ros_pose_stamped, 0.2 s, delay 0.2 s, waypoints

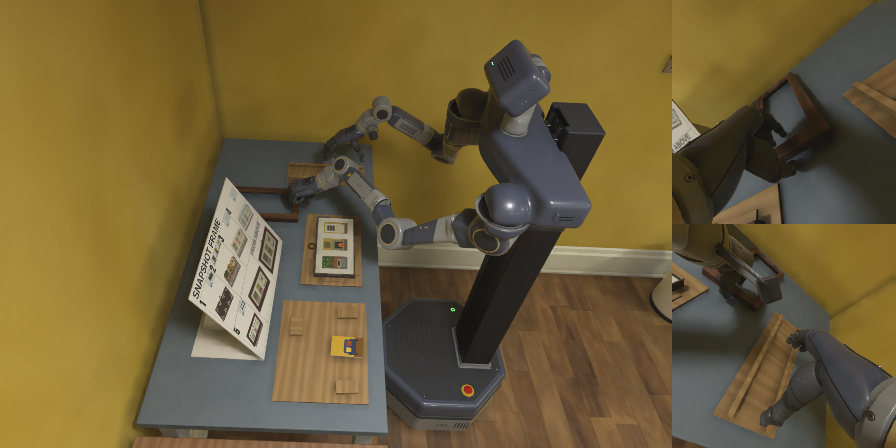R 432 -380 886, 1 0 -100, 100 0 1, 96, tips 15 -18 120, 21 112 121, 4 112 122, -13 112 119, -29 110 98. L 590 -205 822, 24 0 -97, -97 0 -24, 26, tips 15 -18 124, 15 -75 126, 6 -44 75, -10 -40 66, -22 -39 60. Base. Camera 480 992 1951, -2 -70 -72, -100 -2 4
right_pose: {position: {x: 0.4316, y: -0.3797, z: 0.8860}, orientation: {x: 0.707, y: 0.707, z: 0.004, w: 0.005}}
right_gripper: {position: 0.0960}
right_thumb: {thumb_x: 0.0153, thumb_y: -0.0183, thumb_z: 0.1198}
right_index: {index_x: 0.0209, index_y: 0.1119, index_z: 0.1206}
right_middle: {middle_x: 0.0041, middle_y: 0.1124, middle_z: 0.1221}
right_ring: {ring_x: -0.0128, ring_y: 0.1125, ring_z: 0.1187}
right_little: {little_x: -0.0286, little_y: 0.1099, little_z: 0.0983}
left_pose: {position: {x: 0.5903, y: -0.2054, z: 0.8219}, orientation: {x: -0.704, y: 0.700, z: -0.086, w: 0.083}}
left_gripper: {position: 0.0260}
left_thumb: {thumb_x: 0.0146, thumb_y: -0.0185, thumb_z: 0.1245}
left_index: {index_x: 0.0153, index_y: -0.0754, index_z: 0.1257}
left_middle: {middle_x: 0.0063, middle_y: -0.0435, middle_z: 0.0747}
left_ring: {ring_x: -0.0097, ring_y: -0.0402, ring_z: 0.0664}
left_little: {little_x: -0.0216, little_y: -0.0392, little_z: 0.0599}
base: {forward: 0.0000, left: 0.0000, turn_left: 0.000}

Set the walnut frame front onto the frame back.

right_pose: {position: {x: 0.4311, y: -0.3806, z: 0.8851}, orientation: {x: 0.707, y: 0.707, z: 0.004, w: 0.004}}
right_thumb: {thumb_x: 0.0153, thumb_y: -0.0186, thumb_z: 0.1196}
right_index: {index_x: 0.0209, index_y: 0.1115, index_z: 0.1204}
right_middle: {middle_x: 0.0041, middle_y: 0.1120, middle_z: 0.1219}
right_little: {little_x: -0.0286, little_y: 0.1098, little_z: 0.0984}
left_pose: {position: {x: 0.5906, y: -0.2048, z: 0.8199}, orientation: {x: -0.700, y: 0.704, z: -0.084, w: 0.084}}
left_gripper: {position: 0.0179}
left_thumb: {thumb_x: 0.0156, thumb_y: -0.0232, thumb_z: 0.1244}
left_index: {index_x: 0.0153, index_y: -0.0689, index_z: 0.1257}
left_middle: {middle_x: 0.0062, middle_y: -0.0438, middle_z: 0.0746}
left_ring: {ring_x: -0.0097, ring_y: -0.0395, ring_z: 0.0658}
left_little: {little_x: -0.0216, little_y: -0.0396, little_z: 0.0582}
base: {forward: -0.0003, left: 0.0000, turn_left: 0.000}
